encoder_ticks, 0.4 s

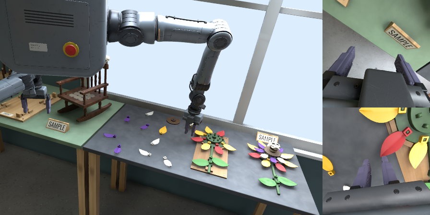R joints 34 98 -97 99 -27 -2 -51, 158 -611 63, 0 0 -100, -63 -77 0, 27. L joints -25 16 -24 132 14 -103 15, 250 170 123, 0 0 -100, 0 -100 0, 94. Torso joints 509. Base. Camera -874 -181 739, 87 -21 -45, -17 -98 13
2431,3161,949,3173,1741,2030,1469,27,1769,2229,1771,3549,2207,870,2220,94,509,0,0,2048

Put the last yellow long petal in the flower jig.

2449,3083,1014,3260,1645,1907,1476,27,1769,2229,1771,3549,2207,871,2219,94,509,0,0,2048
